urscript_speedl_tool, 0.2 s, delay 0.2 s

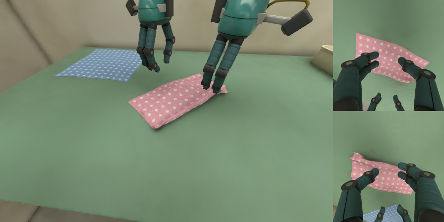R 116 146 245, -4 100 2, -57 0 -82, 42, tips 0 -30 146, 12 28 147, -12 29 147. L -18 145 336, 4 100 -3, 58 0 81, 42, tips 0 30 146, 12 -29 147, -12 -29 146. Base. Head 7 46. Camera 241, 0 72 70, 100 0 0

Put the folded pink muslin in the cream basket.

speedl(in_tool([-0.049, 0.023, 0.044, 0.03, -0.05, 0.38]), a=5) # right
rq_move(171) # right
set_thumb([0.000, 0.000, 0.000]) # right
set_index([0.000, 0.000, 0.000]) # right
set_middle([0.000, 0.000, 0.000]) # right
speedl(in_tool([-0.018, 0.029, 0.037, 0.01, -0.03, 0.38]), a=5) # left
rq_move(170) # left
set_thumb([0.000, 0.000, 0.000]) # left
set_index([0.000, 0.000, 0.000]) # left
set_middle([0.000, 0.000, 0.000]) # left
set_base([0.000, 0.000, 0.00])
set_head([0.00, 0.00])
